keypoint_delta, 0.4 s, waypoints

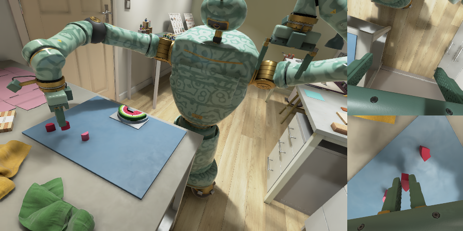R -318 388 472, 0 100 0, -62 0 78, 15. L 355 141 544, 0 100 0, 94 0 -34, 110. Base. Camera 1218, 8 55 83, 99 -15 0

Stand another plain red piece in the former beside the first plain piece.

R570477557483500498515500503 L500500501501500499501500499 B500500500
